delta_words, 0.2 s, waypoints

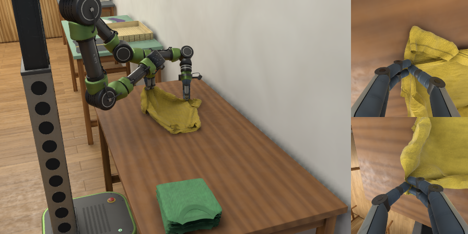R -161 748 1937, -8 94 34, 46 34 -82, 0, tips 0 -8 146, 12 4 148, -12 4 147. L 40 844 2008, 0 100 0, 0 0 -100, 0, tips 0 5 147, 12 -5 148, -12 -7 147. Base. Camera 876, -1 43 90, 100 3 0

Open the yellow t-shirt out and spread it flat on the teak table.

R right 12 down 25 away 1 cw 1 tipright 1 open 1t500516492i500486494m500487494 L right 0t500482490i500513494m500514493 B500500500
